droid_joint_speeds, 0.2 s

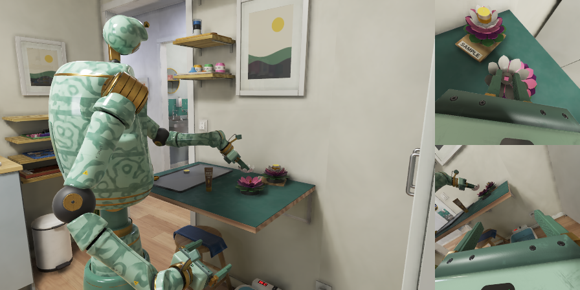R joints -32 21 14 75 -52 72 -138, 252 -361 -9, 87 48 -7, 44 -84 -32, 110. L joints 46 19 -53 79 39 -64 -133, 623 91 113, 67 -22 -71, -32 -95 0, 24. Torso joints 429. Base. Camera -46 -1071 474, 40 90 -18, 91 -41 0

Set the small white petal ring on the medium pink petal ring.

[0.00, 0.00, 0.00, 0.00, 0.00, 0.00, 0.00, 0.00, -0.01, -0.31, -0.05, -0.32, -0.17, 0.18, -0.13, 0.82, 0.000, 0.000, 0.000, 0.00]
